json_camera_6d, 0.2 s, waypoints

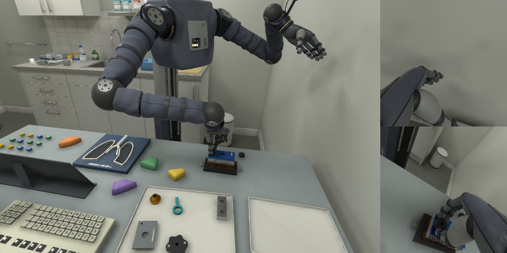R 85 87 803, -1 89 46, 32 -44 84, 19, tips 14 30 124, 24 65 125, 6 64 125, -10 40 61, -21 40 55. L 463 -283 790, 13 93 -34, -95 2 -32, 96, tips 15 12 123, 21 -106 124, 4 -106 125, -13 -107 122, -28 -104 102. Base. Camera 535, 0 -89 -46
{"right": {"position": [0.085, 0.087, 0.803], "rotation": [-0.947, -0.155, 0.282, 0.322, -0.436, 0.841], "gripper": 0.019, "thumb": [0.014, 0.030, 0.124], "index": [0.024, 0.065, 0.125], "middle": [0.006, 0.064, 0.125], "ring": [-0.010, 0.040, 0.061], "little": [-0.021, 0.040, 0.055]}, "left": {"position": [0.463, -0.283, 0.790], "rotation": [0.288, -0.367, -0.885, -0.949, 0.016, -0.316], "gripper": 0.096, "thumb": [0.015, 0.012, 0.123], "index": [0.021, -0.106, 0.124], "middle": [0.004, -0.106, 0.125], "ring": [-0.013, -0.107, 0.122], "little": [-0.028, -0.104, 0.102]}, "base": [0.000, 0.000, 0.000]}

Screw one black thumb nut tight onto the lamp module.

{"right": {"position": [0.085, 0.087, 0.803], "rotation": [-0.716, -0.325, 0.618, 0.698, -0.334, 0.633], "gripper": 0.004, "thumb": [0.017, 0.042, 0.121], "index": [0.023, 0.060, 0.124], "middle": [0.006, 0.059, 0.123], "ring": [-0.010, 0.040, 0.059], "little": [-0.021, 0.040, 0.054]}, "left": {"position": [0.462, -0.283, 0.790], "rotation": [0.288, -0.367, -0.885, -0.949, 0.017, -0.316], "gripper": 0.096, "thumb": [0.015, 0.012, 0.123], "index": [0.021, -0.106, 0.124], "middle": [0.004, -0.106, 0.125], "ring": [-0.013, -0.107, 0.122], "little": [-0.028, -0.104, 0.102]}, "base": [0.000, 0.000, 0.000]}
